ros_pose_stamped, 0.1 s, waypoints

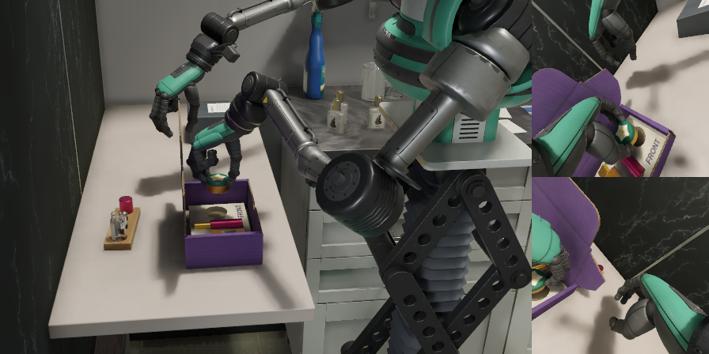R 454 -259 142, -1 1 -100, 94 34 0, 31, tips 15 24 125, 24 69 125, 7 70 125, -10 40 66, -22 39 60. L 381 -112 96, -1 0 -100, -88 48 1, 37, tips 15 -19 124, 24 -71 125, 6 -71 125, -10 -43 56, -22 -41 51. Base. Camera 430 1051 660, -11 -89 -44, -99 12 2
right_pose: {position: {x: 0.4538, y: -0.2595, z: 0.1424}, orientation: {x: -0.575, y: -0.818, z: -0.003, w: 0.006}}
right_gripper: {position: 0.0305}
right_thumb: {thumb_x: 0.0148, thumb_y: 0.0240, thumb_z: 0.1245}
right_index: {index_x: 0.0236, index_y: 0.0693, index_z: 0.1250}
right_middle: {middle_x: 0.0065, middle_y: 0.0698, middle_z: 0.1255}
right_ring: {ring_x: -0.0102, ring_y: 0.0400, ring_z: 0.0662}
right_little: {little_x: -0.0218, little_y: 0.0388, little_z: 0.0595}
left_pose: {position: {x: 0.3806, y: -0.1122, z: 0.0964}, orientation: {x: 0.509, y: -0.861, z: -0.003, w: 0.007}}
left_gripper: {position: 0.0370}
left_thumb: {thumb_x: 0.0149, thumb_y: -0.0194, thumb_z: 0.1245}
left_index: {index_x: 0.0237, index_y: -0.0714, index_z: 0.1253}
left_middle: {middle_x: 0.0059, middle_y: -0.0714, middle_z: 0.1251}
left_ring: {ring_x: -0.0096, ring_y: -0.0427, ring_z: 0.0560}
left_little: {little_x: -0.0217, little_y: -0.0414, little_z: 0.0511}
base: {forward: 0.0000, left: 0.0000, turn_left: 0.000}

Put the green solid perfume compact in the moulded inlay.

right_pose: {position: {x: 0.4529, y: -0.2600, z: 0.1420}, orientation: {x: -0.575, y: -0.818, z: -0.004, w: 0.006}}
right_gripper: {position: 0.0310}
right_thumb: {thumb_x: 0.0150, thumb_y: 0.0241, thumb_z: 0.1245}
right_index: {index_x: 0.0233, index_y: 0.0699, index_z: 0.1251}
right_middle: {middle_x: 0.0066, middle_y: 0.0699, middle_z: 0.1255}
right_ring: {ring_x: -0.0103, ring_y: 0.0401, ring_z: 0.0656}
right_little: {little_x: -0.0215, little_y: 0.0387, little_z: 0.0595}
left_pose: {position: {x: 0.3827, y: -0.1125, z: 0.0788}, orientation: {x: 0.505, y: -0.863, z: -0.001, w: 0.006}}
left_gripper: {position: 0.0227}
left_thumb: {thumb_x: 0.0168, thumb_y: -0.0340, thumb_z: 0.1216}
left_index: {index_x: 0.0227, index_y: -0.0635, index_z: 0.1235}
left_middle: {middle_x: 0.0059, middle_y: -0.0655, middle_z: 0.1233}
left_ring: {ring_x: -0.0097, ring_y: -0.0429, ring_z: 0.0559}
left_little: {little_x: -0.0210, little_y: -0.0406, little_z: 0.0521}
base: {forward: -0.0001, left: 0.0000, turn_left: 0.001}
